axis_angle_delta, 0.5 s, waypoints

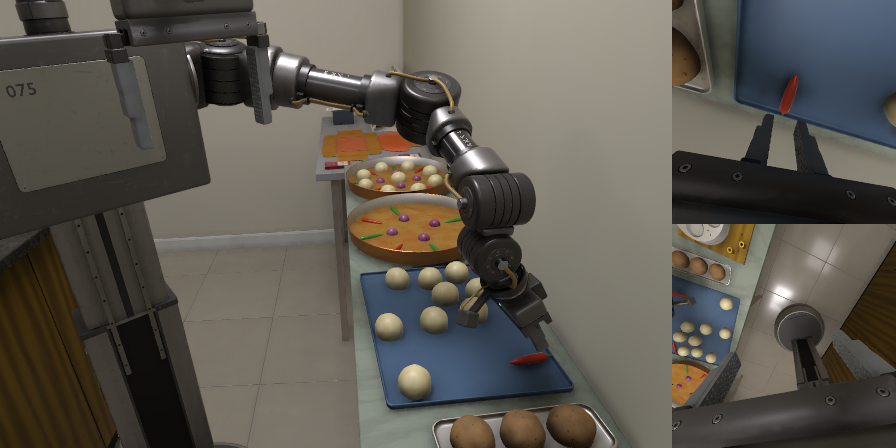R 480 64 487, 0 0 -100, 0 -100 0, 110. L 598 511 61, 20 43 -88, -90 43 0, 26. Base. Camera 909 -89 578, -74 51 -43, 59 81 -6

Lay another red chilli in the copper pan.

right position: 0.0 0.0 0.0
left position: 0.0 0.0 -3.9; rotation: -0.03 0.02 1.00 0.5; gripper: 2.3
base: 0.0 0.0 0.0
